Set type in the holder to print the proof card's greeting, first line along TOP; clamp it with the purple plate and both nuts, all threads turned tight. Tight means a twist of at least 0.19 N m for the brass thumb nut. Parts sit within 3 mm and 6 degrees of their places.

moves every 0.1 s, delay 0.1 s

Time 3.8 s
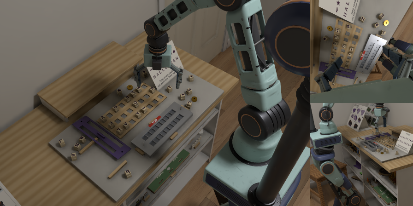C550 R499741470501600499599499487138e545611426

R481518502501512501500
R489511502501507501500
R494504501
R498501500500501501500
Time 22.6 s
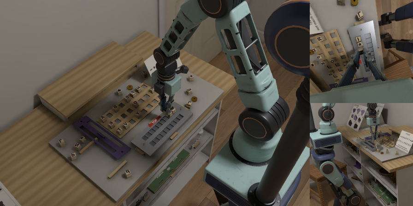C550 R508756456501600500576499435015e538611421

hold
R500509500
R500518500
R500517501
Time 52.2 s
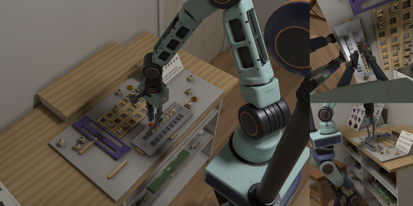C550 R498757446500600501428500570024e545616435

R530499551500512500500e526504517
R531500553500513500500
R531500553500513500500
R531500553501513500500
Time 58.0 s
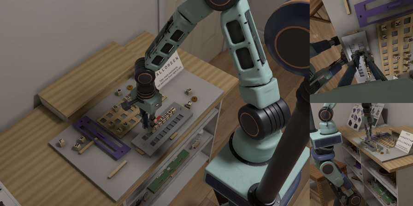C550 R490757435501600500425501566015e542616433

R499517501
R500512501
R500508500
R500508500
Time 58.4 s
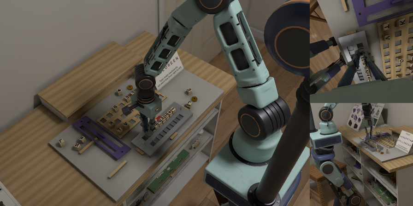C550 R490763436501600500425500566015e538619435

hold
hold
hold
R501500501500500500510
R501500501500500500509
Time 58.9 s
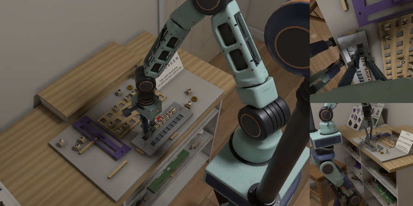C550 R490765436501600500424500566015e536620436

R500500500
hold
R499495500
R500487500
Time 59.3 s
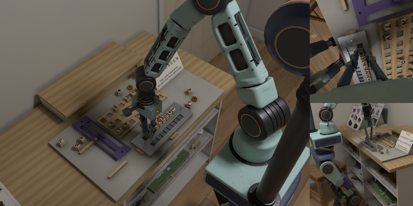C550 R490765436501600500424500565024e536620436

R496482507500501500500
R490481519500503500500
R481486533500506500500
R476493544500508500500
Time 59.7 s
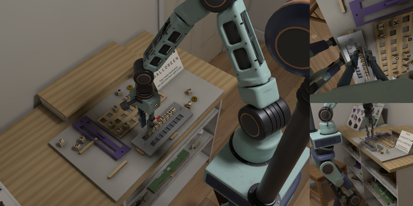C550 R488758440500600500426500567024e541618435

R472499549500509500500
R471501550500509500500
R472500550500509500500
R472500550501509501500
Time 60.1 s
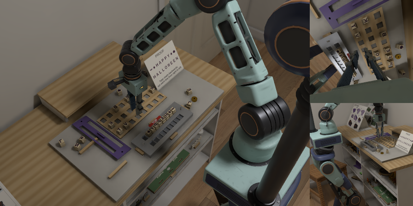C550 R477756460501600500435501576024e538626444

R471500550501509501500
R471501549501508501500
R475503544501508501500
R480505536501507501500
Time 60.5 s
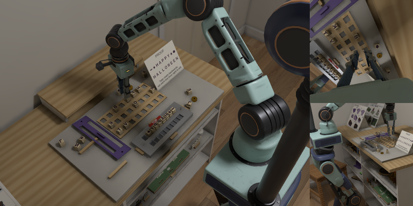C550 R464756482501600499446501584024e531639453

R485507526501505501500
R491509514
R496509506
R498508502
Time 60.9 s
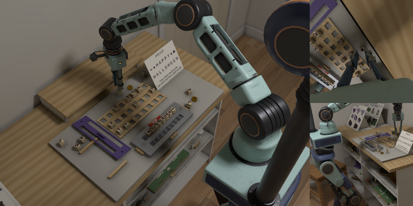C550 R458759494501600499453501588024e526650456

R499506500501500500500
hold
hold
hold
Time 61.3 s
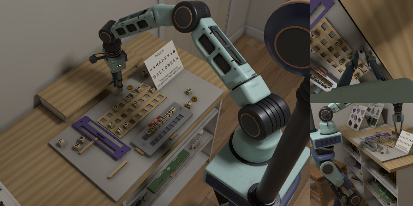C550 R457762494500600500452500588024e525651456

hold
R500507500
R500513500500499500500
R500513500
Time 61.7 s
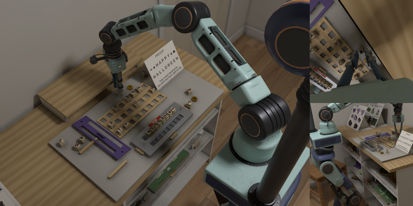C550 R458764494501600500452500588024e525651457

R500509500500500500484
hold
hold
hold
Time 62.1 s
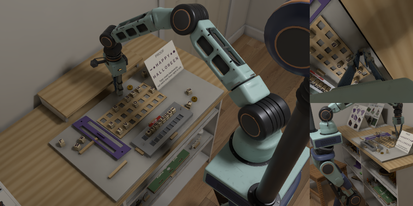C550 R458767494501600500452500588015e524654457

hold
hold
R500498500
R500489500
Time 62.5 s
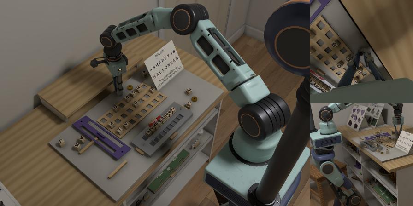C550 R458767494501600500452500588015e524654457

R501478499e507488499
R504468491500498500500e511478496
R509466481500497500500
R517477465500495499500
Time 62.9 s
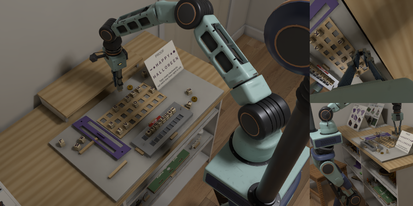C550 R459756491500600501450499587015e527648456

R523490452499492499500
R525497446499491499500
R526499445499491499500
R527501445499491500500
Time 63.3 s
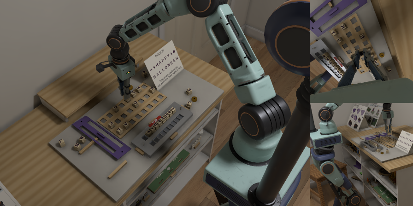C550 R469752471501600501441499580015e534632448

R526501446499491500500
R526500446499491499500
R525500447499492499500
R522502454499493499500
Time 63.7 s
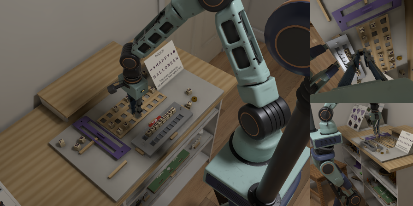C550 R480752447500600501430499572015e540620438

R518504462499494499500
R511507475499496499500e500497494
R506508487499498500500e498502501
R502508495500499500500e497503503
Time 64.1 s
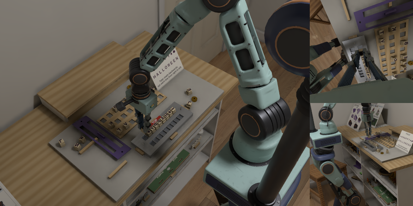C550 R487754432501600501425500566015e541615431

R500506499e496503502
R499504500e497502501
Re499501501
hold
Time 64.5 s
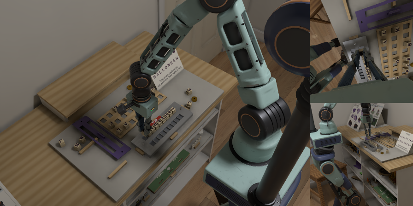C550 R487757432501600501425500566015e539616432

hold
R500508500
R500517501
R499517501
R499512500
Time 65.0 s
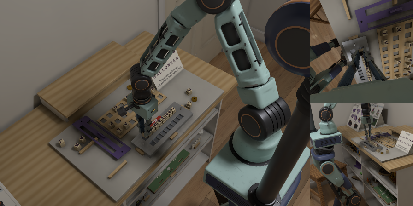C550 R487760432501600501425500566015e537618433

R500509499
R501507500
R500504500
hold
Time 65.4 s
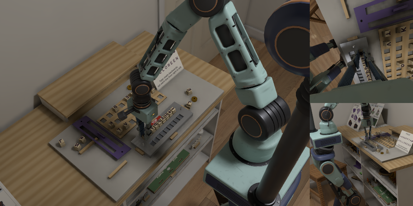C550 R487765432501600501425500566015e534621434

R500501500
hold
R500501500500500500510
R500501500500500500509
hold
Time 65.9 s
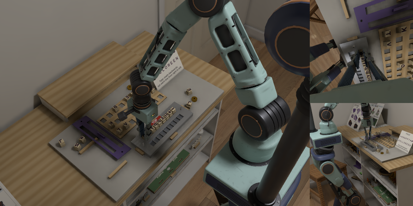C550 R487765432501600501425500566016e533621434

hold
R500498500
R500491500
R500484502
